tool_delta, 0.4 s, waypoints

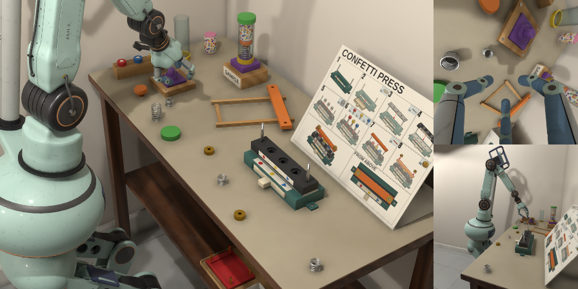R -110 991 1693, 29 87 41, 76 -47 46, 50, tips 0 -33 147, 29 17 147, -29 16 147. Camera 1895, 0 59 81, 100 0 0

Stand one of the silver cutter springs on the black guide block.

R512496500501502497501t500500500i500500500m500500500
